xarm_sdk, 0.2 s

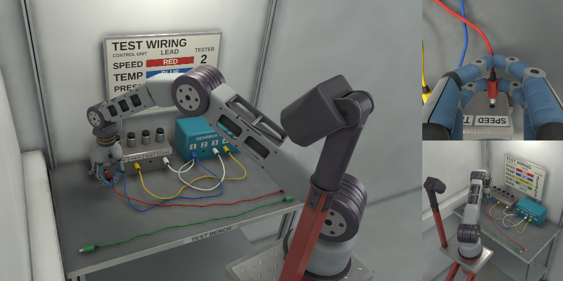R 821 334 64, -8 0 -100, 7 100 0, 0, tips 19 -3 146, 18 6 147, -18 13 145, -18 -13 145. Base. Camera -124 626 905, 67 -49 -56, -53 -84 10
arm.set_servo_cartesian([820.8, 334.4, 63.7, -179.9, -4.4, 176.1])
arm.set_gripper_position(0)
arm.move_thumb(18.6, -3.3, 146.0)
arm.move_index(18.4, 6.4, 146.6)
arm.move_middle(-18.4, 12.9, 144.8)
arm.move_ring(-18.4, -13.2, 145.4)
base.move(0.0, 0.0, 0.0)

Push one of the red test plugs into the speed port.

arm.set_servo_cartesian([830.7, 332.8, 53.7, -180.0, -4.2, 176.1])
arm.set_gripper_position(1)
arm.move_thumb(18.5, 27.0, 123.4)
arm.move_index(18.4, -36.8, 110.9)
arm.move_middle(-18.4, -27.0, 117.8)
arm.move_ring(-18.4, 27.8, 116.1)
base.move(0.0, -0.1, 0.0)
